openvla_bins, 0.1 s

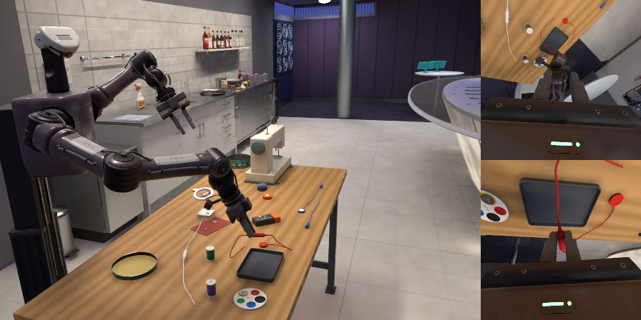R 35 240 1283, 46 86 21, 14 -30 94, 13. L -187 -112 1373, 54 84 -3, 83 -52 20, 30. Base. Camera 1531, -3 -96 -29

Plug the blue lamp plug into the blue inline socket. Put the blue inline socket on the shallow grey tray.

128 145 125 128 127 130 0 127 127 128 128 128 128 69 128 128 128
